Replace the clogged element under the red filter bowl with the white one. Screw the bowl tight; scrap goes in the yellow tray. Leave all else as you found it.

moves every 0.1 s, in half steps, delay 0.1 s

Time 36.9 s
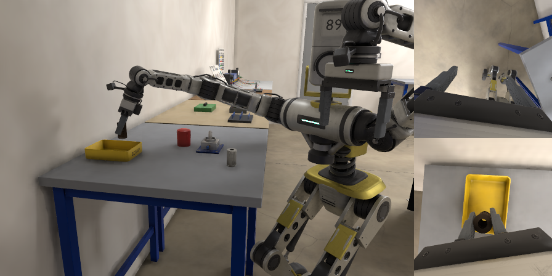C515 R425565525461592497490500600031e506529565 L577533403500600500446500584110e644498419

R500526500
R500546500
R500558500
R500556500
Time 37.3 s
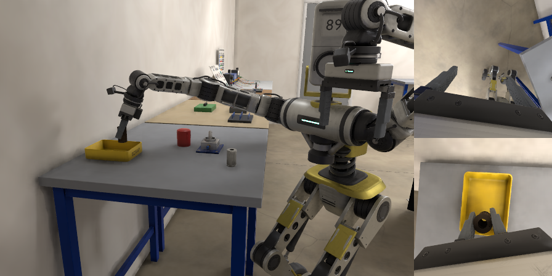C515 R425570524461592497491500600031e505531567 L577533403500600500446500584110e644498419

R500546500
R500534500
R500526502
R500514500
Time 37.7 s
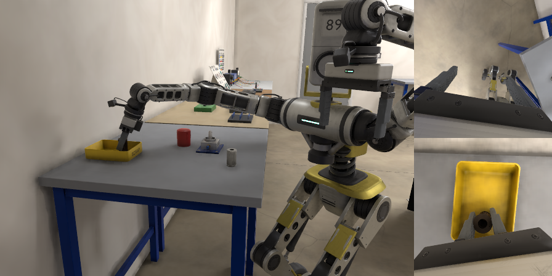C515 R425580524461592497491500600031e504535570 L577533403500600500446500584110e644498419

hold
R500508500500500498500
hold
hold
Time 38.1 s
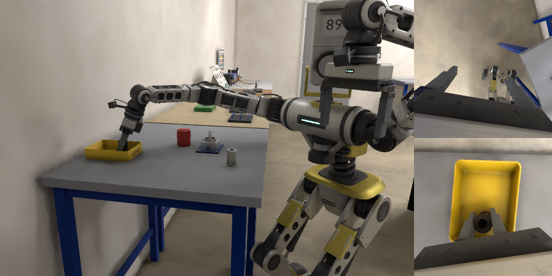C515 R425581525461592496491500600031e504536570 L577533403500600500446500584110e644498419

R500508500500500500522
hold
hold
hold
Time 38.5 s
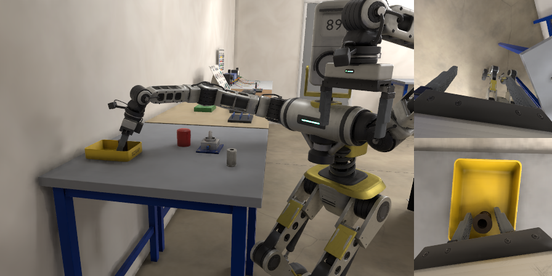C515 R425582525461592496491500600053e504536570 L577533403500600500446500584110e644498419

R500496500
R500482500
R500464498
R502440498
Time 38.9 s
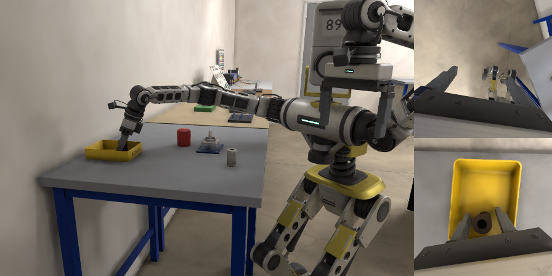C515 R425581525461592496491500600053e504535570 L577533403500600500446500584110e644498419

R506426498500500498517
R528432494500500496500e512460497
R557450484500500494500e513462519
R583474482503500490500
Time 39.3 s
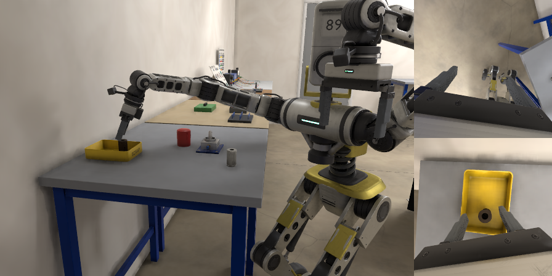C515 R428568524462593496490500600070e506529568 L577533403500600500446500584110e644498420

R598492477501500488500
R604502475501500488500
R608504473501500488500
R608504473501500486500
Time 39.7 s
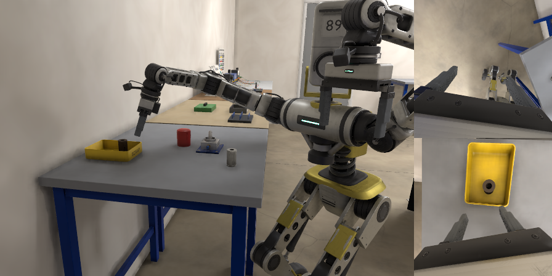C515 R447564519469595497490500600070e508525576 L577533403500600500446500584110e644498420

R608504473501500486500
R608504475501500486500
R608502475501500486500e506486502
R608502473501500486500e506484498
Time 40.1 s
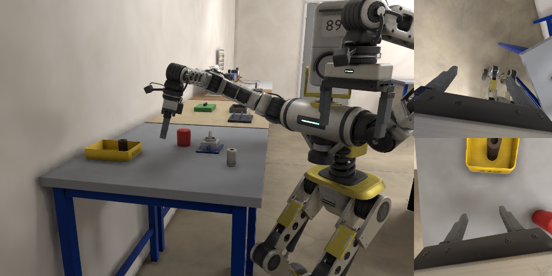C515 R470565514477597498490500600070e510523581 L577533403500600500446500584110e644498420

R608504471501500486500e505486492
R608504473501500486500e503488488
R608504473501500486500e503486484
R608502473501500488500
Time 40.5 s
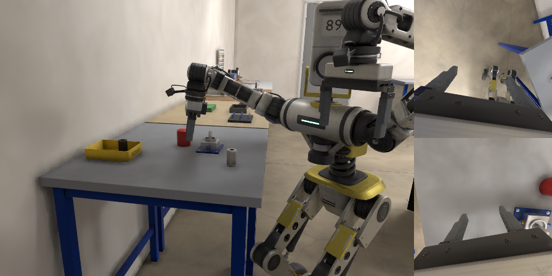C515 R493565508486599499490500600070e511520580 L577533403500600500446500584110e644498420

R608504473501500488500
R602510475501500486500
R594516476501500486500
R571518481501500488500
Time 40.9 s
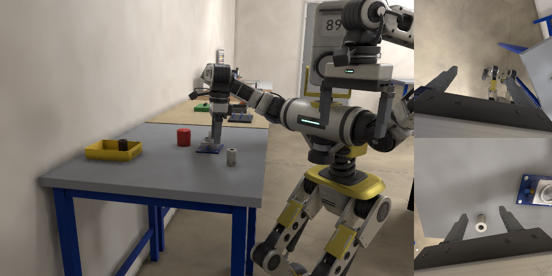C515 R515566502494600500491500600070e512517574 L577533403500600500446500584110e644498420

R547516489
R522510495500500496500
hold
hold
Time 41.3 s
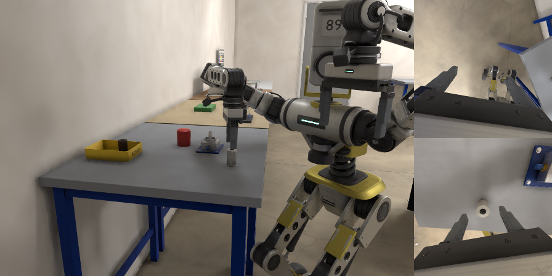C515 R526570500499600500491500600070e511516570 L577533403500600500446500584110e644498420

hold
R500514500e500500502
R500530500e498504500
R500546500
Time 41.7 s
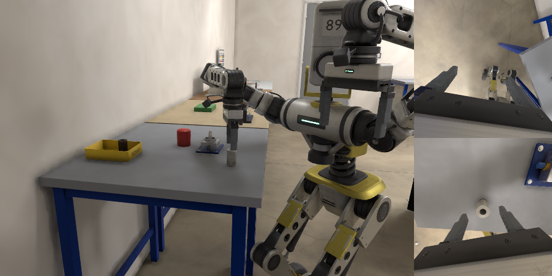C515 R526572500500600500491500600070e511517570 L577533403500600500446500584110e644498420

R500554500
R502548500
R502534500
R500518500
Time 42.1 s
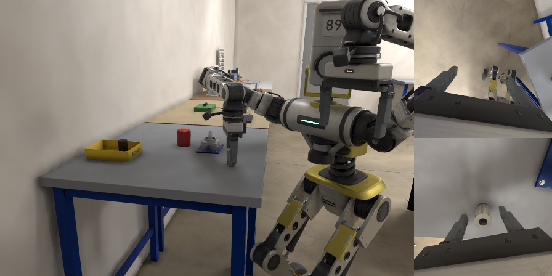C515 R527582500500600500491500600070e509520569 L577533403500600500446500584110e644498420

hold
hold
R500498500500500500460
R500498500500500500460
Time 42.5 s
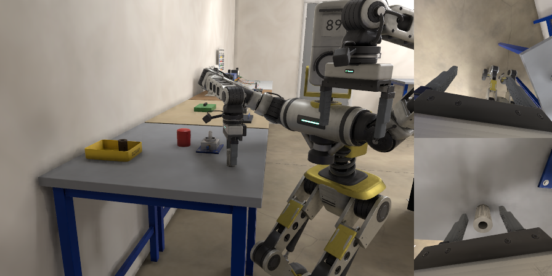C515 R527583500500600500491500600070e509521569 L577533403500600500446500584110e644498420

R500500500500500500472
hold
hold
R500500500500500500492
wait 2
R500484500
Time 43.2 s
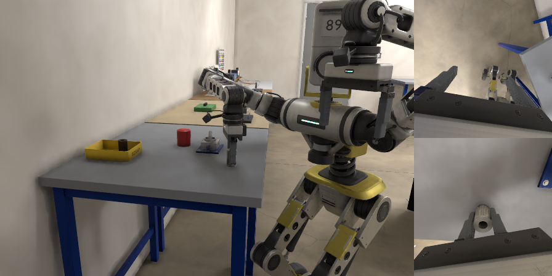C515 R527583500500600500491500600032e509521569 L577533403500600500446500584110e644498420

R498464504
R493440516
R488426533e515476541
R478428557e518484563
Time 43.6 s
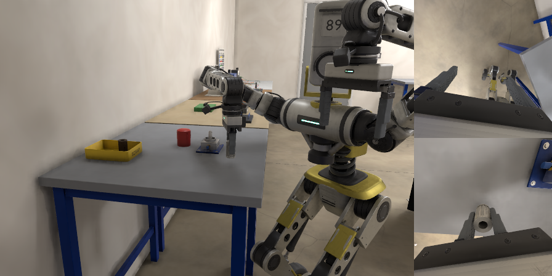C515 R525574502500600500491500600032e510519571 L577533403500600500446500584110e644498420

R471440576e517500579
R466454588e516514585
R466460592e518522585
R464468594e522528584
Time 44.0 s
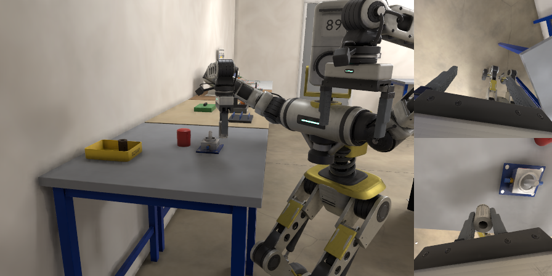C515 R519561518500600499491501600032e514518587 L577533403500600500446500584110e644498420

R463472596
R464482594
R466492588
R473500568
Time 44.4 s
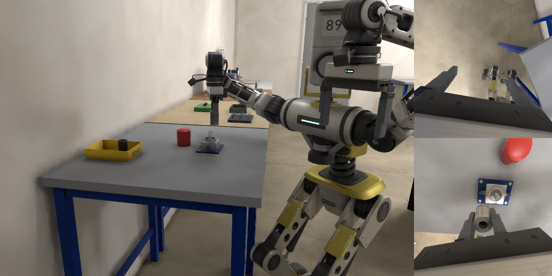C515 R512556538500600499491501600032e519526604 L577533403500600500446500584110e644498420

R483502547
R490502523
hold
hold
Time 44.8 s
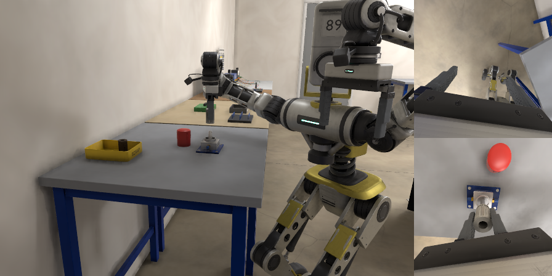C515 R509556547500600500490500600032e522532611 L577533403500600500446500584110e644498420

hold
R500514500
R500528500
R500536500
R500536500
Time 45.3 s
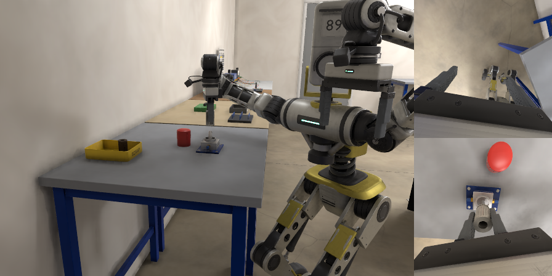C515 R509559547500600500491500600032e522533612 L577533403500600500446500584110e644498420

R500534498
R500534500
R500538500
R498544500
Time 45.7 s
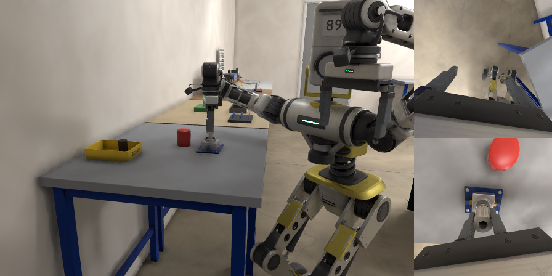C515 R509567547500600500491500600032e522536613 L577533403500600500446500584110e644498420

R498538500
R498526502
R500514502
hold
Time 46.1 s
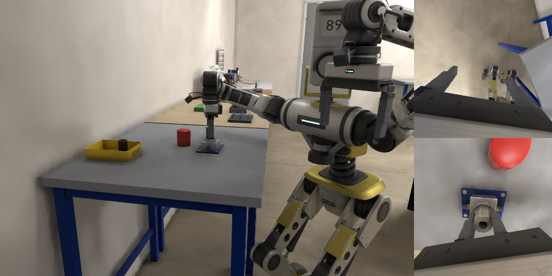C515 R509574547500600500490500600032e523539615 L577533403500600500446500584110e644498420

hold
R498508502500500500524
hold
R500504500
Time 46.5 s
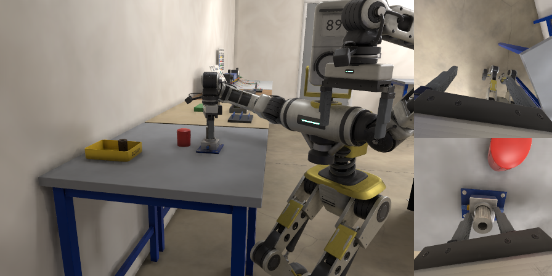C515 R509575547500600500491500600056e523539615 L577533403500600500446500584110e644498420

hold
R500490500e502488498
R500474500
R500450500500498500530
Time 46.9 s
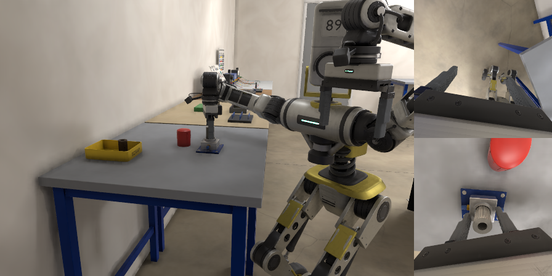C515 R509574547500600500491500600056e523539615 L577533403500600500446500584110e644498420

R498430500
R485428507500490500500
R463446518500478500500
R438474530500470500500
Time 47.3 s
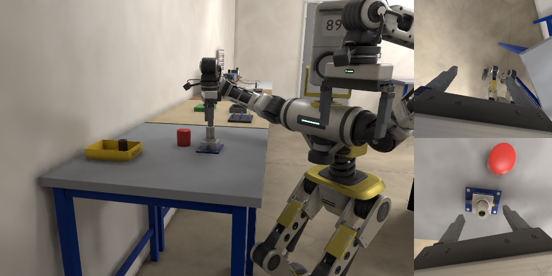C515 R507560548500600500485500599086e522534613 L577533403500600500446500584110e644498420

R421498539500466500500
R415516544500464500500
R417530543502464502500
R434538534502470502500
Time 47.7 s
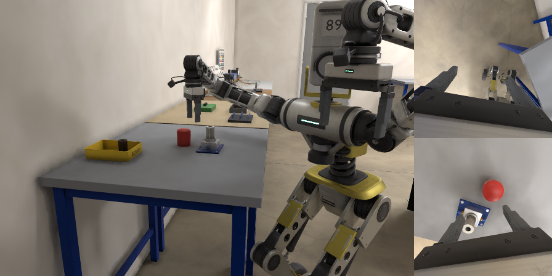C515 R492559555501600499464501593086e522536613 L577533403500600500446500584110e644498420

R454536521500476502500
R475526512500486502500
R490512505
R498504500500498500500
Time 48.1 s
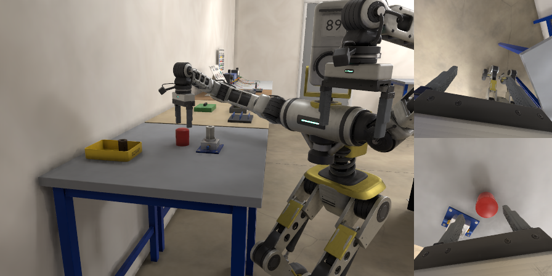C515 R482566560500600500447500585086e522539614 L577533403500600500446500584110e644498420

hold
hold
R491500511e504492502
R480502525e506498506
